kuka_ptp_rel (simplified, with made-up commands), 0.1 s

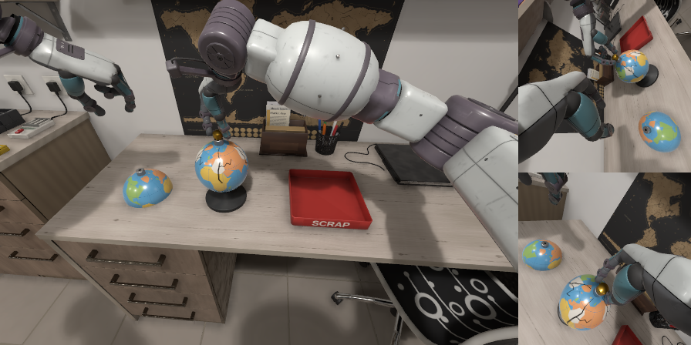R joints 118 31 -69 105 58 -90 56, 782 1 254, -1 -1 -100, 98 20 -1, 4, tips 2 39 153, 42 72 155, 9 55 88. L joints 102 46 -37 97 84 -84 -47, 820 247 320, 42 8 -90, -19 98 0, 26, tips 21 -26 153, 22 -90 154, 9 -54 93. Torso joints 315. Base. Camera 253 -16 526, 76 -14 -63, -18 -98 0

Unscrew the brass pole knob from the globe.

R: GRIP(17.4)
R: SET_thumb({thumb_x 6.1, thumb_y -2.1, thumb_z 0.0})
R: SET_index({index_x -7.4, index_y 1.9, index_z 0.3})
L: GRIP(25.8)
